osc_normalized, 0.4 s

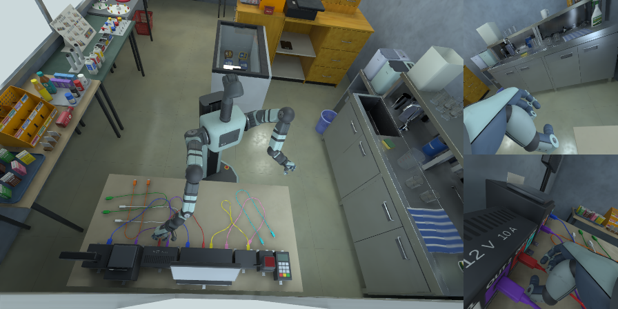R 451 -594 30, 36 -25 -90, -57 -82 0, 14, tips 14 21 91, 14 60 92, 5 37 62, -8 34 54. L 458 307 134, 42 -1 -91, 0 -100 1, 22, tips 14 -15 91, 13 -63 92, 6 -36 63, -8 -34 55. Base. Camera 794 -494 1336, -43 35 -83, 48 87 12

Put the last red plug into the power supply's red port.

[-0.006, -0.011, 0.005, 0.000, 0.000, 0.000, 0.55, -0.002, -0.013, -0.007, 0.004, -0.006, 0.003, 0.007, 0.000, 0.000, 0.000, 0.000, 0.000, 0.044, -0.081, -0.009, -0.007, -0.009, -0.083, 0.65, 0.007, -0.032, 0.000, 0.007, 0.032, 0.000, 0.000, 0.000, 0.000, 0.000, 0.000, 0.000, 0.000, 0.000, 0.000]
